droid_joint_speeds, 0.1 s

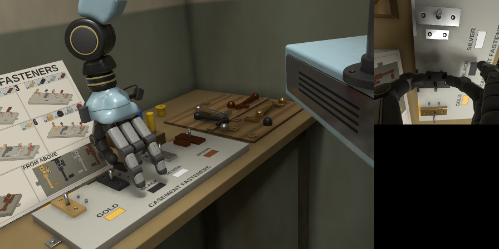R joints -46 49 20 107 -26 33 -142, 352 547 52, -5 -5 -100, -71 -70 7, 37, tips 0 -32 158, 30 95 176, 0 29 160, -30 95 176. Torso joints 620. Base. Camera -372 403 401, 94 -1 -35, -6 -99 -11

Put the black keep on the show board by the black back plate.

[-0.01, 0.03, -0.01, -0.01, -0.01, -0.02, 0.01, 0.85, 0.000, 0.000, 0.000, 0.000, 0.000, 0.000, 0.000, 0.000, 0.000, 0.000, 0.000, 0.000, 0.000, 0.000, 0.000, 0.00]
